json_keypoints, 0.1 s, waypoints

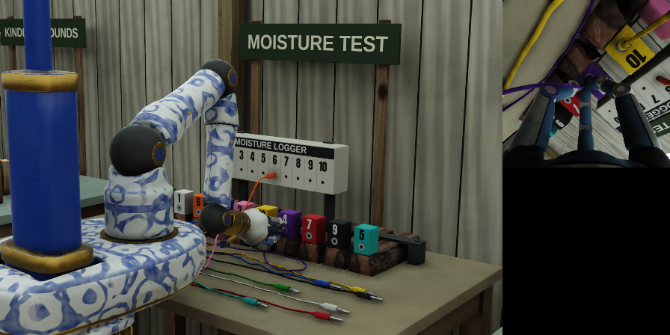R 546 28 855, 95 3 -32, 31 19 93, 1, tips 0 -12 147, 11 3 145, -3 0 142. Base. Camera -926 -1126 1364, 75 63 -18, 65 -76 1
{"arm": {"points": [432.5, 24.5, 893.5, 542.9, 25.7, 845.2, 549.4, 29.7, 864.9], "thumb": [0.0, -11.6, 147.1], "index": [10.9, 2.7, 145.5], "middle": [-2.9, -0.4, 141.9]}, "base": [0.0, 0.0, 0.000]}

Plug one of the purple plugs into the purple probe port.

{"arm": {"points": [427.0, 22.5, 892.5, 535.2, 21.4, 838.2, 545.5, 27.5, 868.3], "thumb": [0.0, -18.5, 146.1], "index": [15.9, 9.0, 145.7], "middle": [-15.8, 8.9, 146.2]}, "base": [0.6, -0.6, 0.000]}
